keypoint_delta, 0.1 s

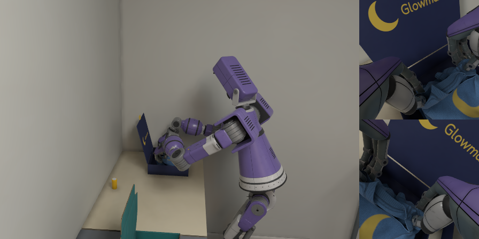R -64 916 1980, 15 99 0, -99 15 -1, 0, tips 17 42 122, 21 56 125, 5 57 125, -13 53 121. L -69 914 1856, 22 94 27, 95 -15 -28, 0, tips 16 -43 122, 21 -57 125, 4 -57 124, -12 -54 122. Base. Camera 1008, 1 32 95, 100 -4 0

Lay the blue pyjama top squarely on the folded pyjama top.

R497504499502500501502500501t500507497i500494498m500497499r500500500 L496505501502500499502500499t501494498i500506498m500501499r500500500 B500500500
